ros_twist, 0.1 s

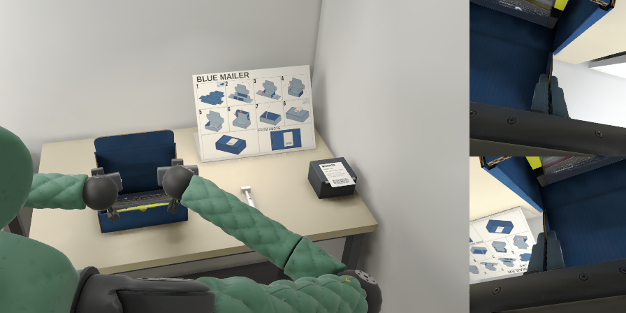R 848 -157 986, 86 16 -49, -17 99 3, 2. L 793 57 988, 83 27 -48, -32 95 -3, 2. Base. Camera -293 -334 1880, 81 0 -59, 2 -100 2

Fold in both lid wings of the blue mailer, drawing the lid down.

right_twist: {linear: {x: -0.038, y: -0.017, z: -0.066}, angular: {x: 0.16, y: -0.82, z: 0.04}}
right_gripper: {position: 0.000}
left_twist: {linear: {x: -0.047, y: -0.004, z: -0.066}, angular: {x: 0.23, y: -0.79, z: -0.09}}
left_gripper: {position: 0.000}
cmd_vel: {linear: {x: 0.000, y: 0.000}, angular: {z: 0.00}}
